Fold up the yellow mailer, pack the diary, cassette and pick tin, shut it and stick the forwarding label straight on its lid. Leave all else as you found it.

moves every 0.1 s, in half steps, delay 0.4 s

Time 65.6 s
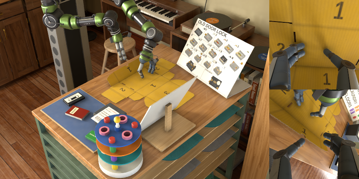C537 R470764677523582448481451415050t500466645i512533647m488533647e371715713 L504786668501600499428500431050t500534646i512466647m488468647e473700749

R452500475541596475500 Li500502500
R450500474541596475500
R452500472542596474500 Lm500490502
R453504471539596474500
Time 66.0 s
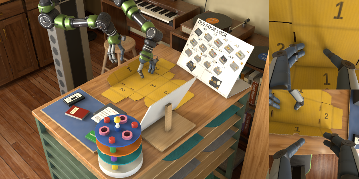C537 R462764673511590459433476430050t500466645i512533647m488533647e365715715 L504786668501600499428500431050t500534646i512466647m488467646e473700749

R457510469539594474500
R477536461532578478500 Li500503500
R504568450524558484500
R530596443514536491500
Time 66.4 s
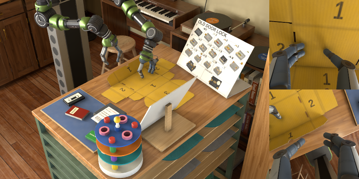C537 R453764668506598479402502478050t500466645i512533647m488533647e359714719 L504786668501600499428500431050t500534646i512466647m488467646e473700749

R547608440
R552584433501502499500 Li500504500
R550548432499490501500
R552514436497474500500 Lt500497500m500489502
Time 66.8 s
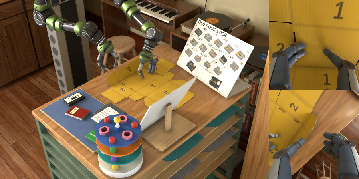C537 R452772662510599490401511509050t500466645i512533647m488533647e360714719 L504786668501600499428500431050t500534646i512466647m488467646e473700749

R556496448497460500500
R558482467501450496500
R558472487504446490500i500499500
R552470504507444487500i500498500 Li500505500
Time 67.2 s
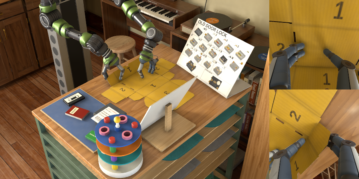C537 R460783651510599491401511507050t500466645i512534647m488533647e371714711 L504786668501600499428500431050t500534646i512466647m488467646e473701749

R548472516508444483500
R546476528508444480500
R543482536510446479500 Lm500489502
R537488548510448476500m500496499
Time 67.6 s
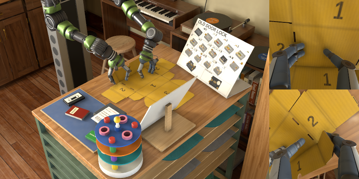C537 R469780648516599495403514479051t500466645i512535647m488534647e380713703 L504786668501600499428500431050t500534645i512466647m488467646e473701749

R533496558508450474500 Lt500498500
R522510569504454479500m500495499 Li500506500
R514520575498458484500
R506520559497472492500m500495500 Lm500488502
